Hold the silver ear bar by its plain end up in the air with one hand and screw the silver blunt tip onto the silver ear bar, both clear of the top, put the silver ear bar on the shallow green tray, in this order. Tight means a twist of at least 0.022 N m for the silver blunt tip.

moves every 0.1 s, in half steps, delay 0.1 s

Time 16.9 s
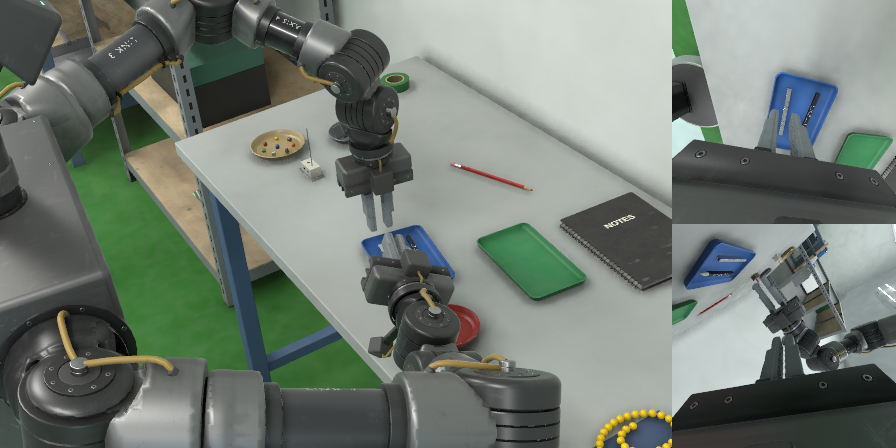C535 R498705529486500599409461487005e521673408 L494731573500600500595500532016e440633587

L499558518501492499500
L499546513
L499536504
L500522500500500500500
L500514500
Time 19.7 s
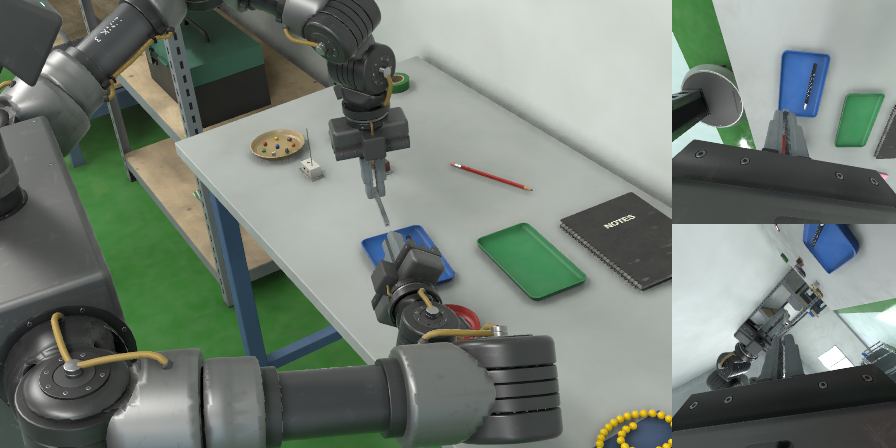C535 R498705529485500599452588493005e522666413 L494707561500600501599500515006e439617582

R501500501 L503496477
L501500487
R500500500500500500500
hold
hold
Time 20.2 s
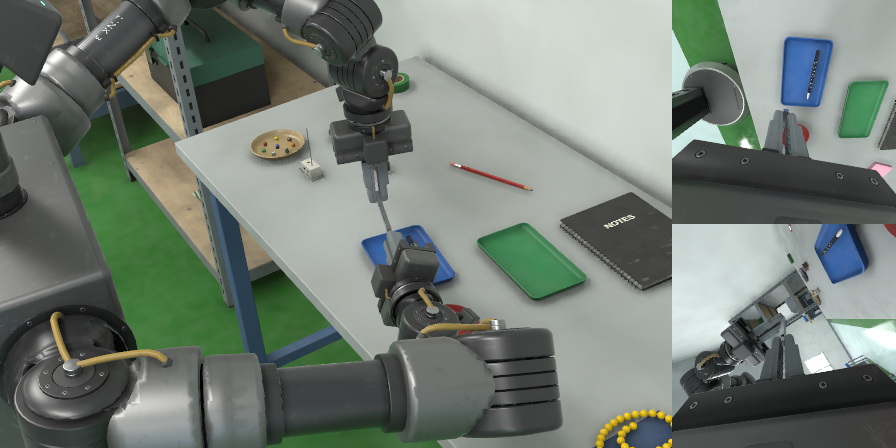C535 R499705529485500599465593495005e522665414 L494705555500600501599500514006e441616579

R499498501
R499496504503500500500
R497496506
R497500508
R499500507
R497500506
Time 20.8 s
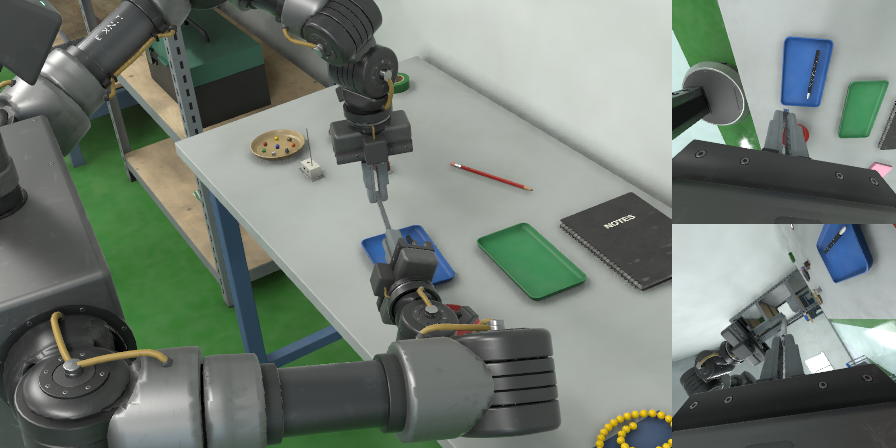C535 R498704530485499599465593496005e521666415 L494705555500600501599500514006e441616579

R499498504
R500498503499500507500
R499498501493500541500e500502497
R499498501489500579500
R499500501483500608500 L500500497
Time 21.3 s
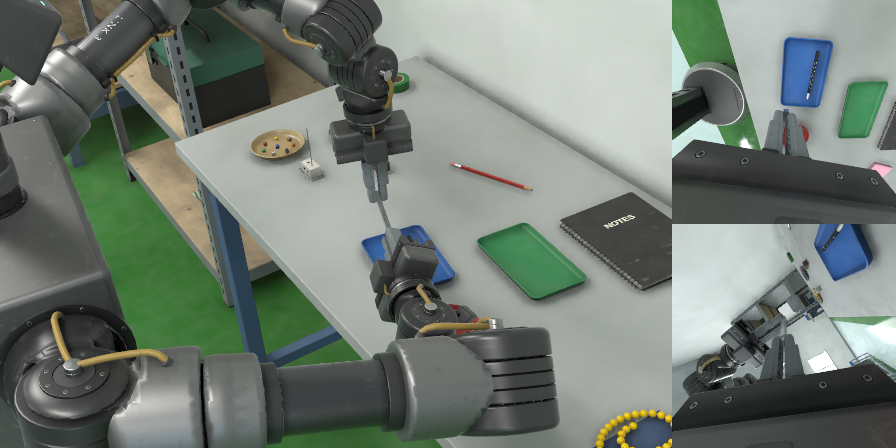C535 R498704531485500599456589494005e521666415 L494705556500600501599500515006e441616579

R499500501482500623500e499528479
R500500500481500627500
R500498503481500630500
R500498503481500630500e496530479
R499500501481500630500
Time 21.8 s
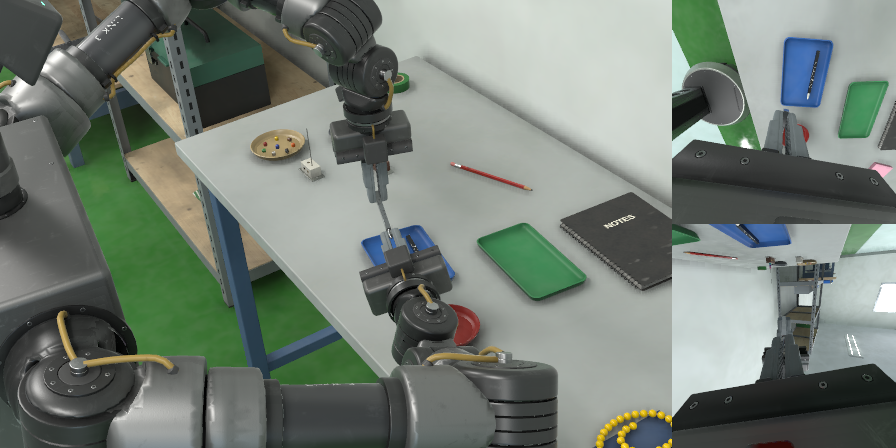C535 R498704531486500599401508486005e521673410 L494705556500600501599500515006e441616579

R499500501482500626500e493530484
R501500501481500627500
R500500503481500630500
R499500501481500630500e491532486
R499500501482500629500
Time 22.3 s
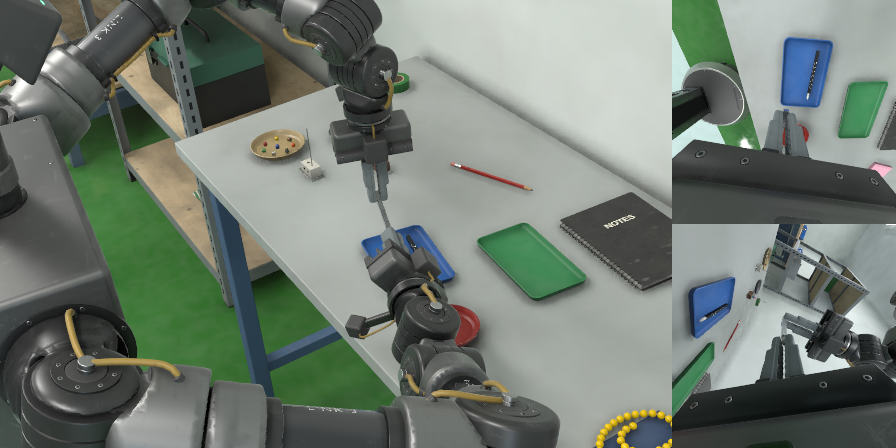C535 R498704531485500599450414492005e519681405 L494705556500600501599500515006e441616579

R499498501481500627500
R500500503479500629500e489530489
R499500501481500630500
R499500501481500630500e486532492
R499500501481500627500
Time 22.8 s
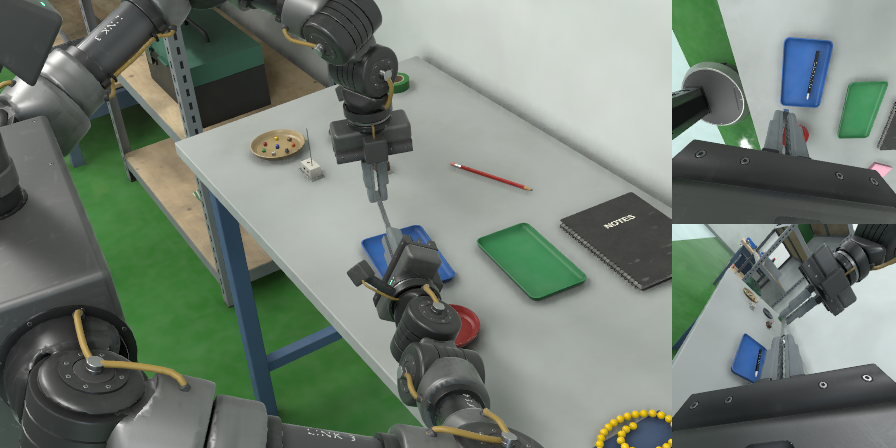C535 R498705531485500599555417508005e516689401 L494705556500600501599500515006e441616579

R499500501481500627500e486528494
R499500501482500629500
R499500501482500629500
R499500501481500630500e484530496
R499500501481498630500
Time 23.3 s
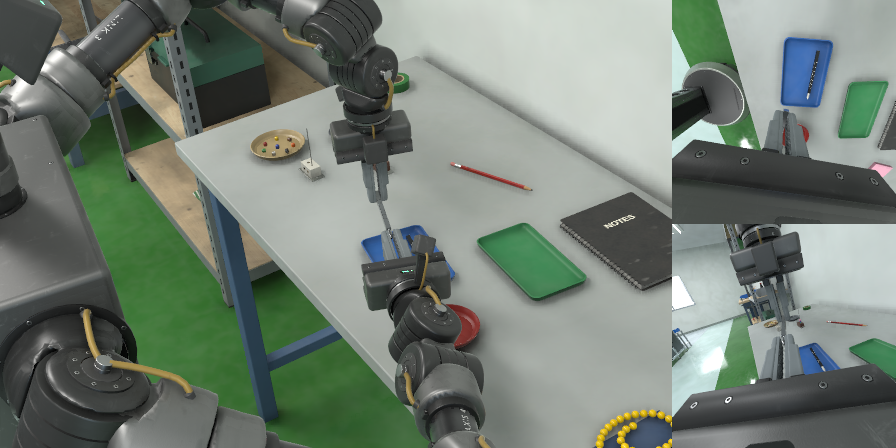C535 R498705531486499599598513514005e512697399 L494705556500600501599500515006e441616579

R499498501481498630500
R499498501481500627500e480530500
R499498501481500627500
R499500501483500619500
R500500503485500606500e484524504
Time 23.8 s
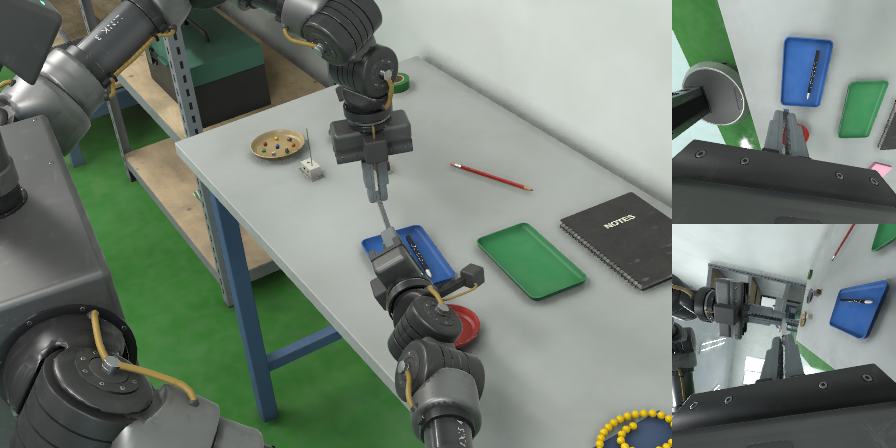C535 R498704531485500599531595505005e508704399 L494705555500600501599500515006e441616579

R500500503490500566500
R500498503496500527500
hold
R499498501
hold
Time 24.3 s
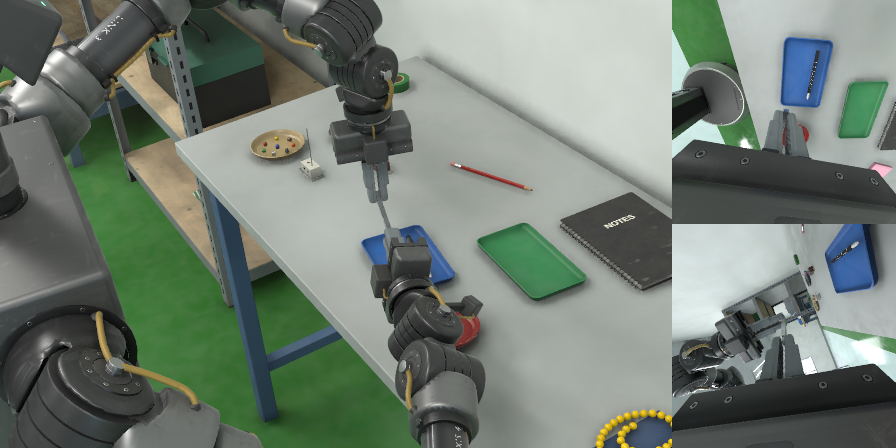C535 R498705531485500599481598497005e506707399 L494705555500600501599500515006e441616579

R499500501500500500510
R500500503500500500508
hold
R500498500
hold
hold
